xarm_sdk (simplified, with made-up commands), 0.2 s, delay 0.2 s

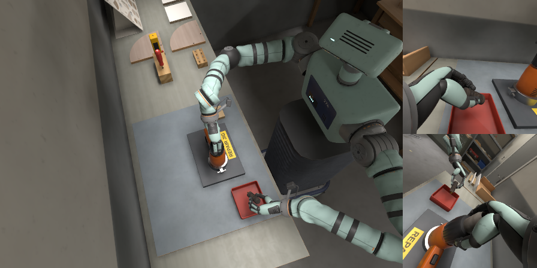R 529 26 1049, -1 0 -100, 15 99 -1, 53, tips 13 7 105, 17 72 105, 4 72 105. L 446 246 950, 26 -72 -64, -94 -34 0, 16, tips 12 -24 104, 17 -51 105, 3 -54 106. Base. Camera 617 421 1894, -4 -47 -88, -96 25 -9
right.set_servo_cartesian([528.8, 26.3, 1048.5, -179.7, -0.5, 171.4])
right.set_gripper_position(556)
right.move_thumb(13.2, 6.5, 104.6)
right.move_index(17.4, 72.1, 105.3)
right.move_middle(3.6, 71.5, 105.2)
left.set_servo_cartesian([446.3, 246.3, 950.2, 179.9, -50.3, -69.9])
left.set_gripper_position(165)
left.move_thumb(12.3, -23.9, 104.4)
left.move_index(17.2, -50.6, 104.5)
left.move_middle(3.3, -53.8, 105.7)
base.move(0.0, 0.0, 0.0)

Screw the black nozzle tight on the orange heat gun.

right.set_servo_cartesian([528.7, 27.4, 1048.9, -180.2, -0.4, 220.2])
right.set_gripper_position(554)
right.move_thumb(13.2, 6.9, 104.6)
right.move_index(17.6, 72.4, 105.3)
right.move_middle(3.6, 71.4, 105.2)
left.set_servo_cartesian([446.3, 246.6, 950.2, 179.9, -50.3, -69.9])
left.set_gripper_position(7)
left.move_thumb(11.0, -33.1, 102.2)
left.move_index(17.2, -50.2, 104.4)
left.move_middle(4.3, -44.9, 102.6)
base.move(0.0, 0.1, 0.0)
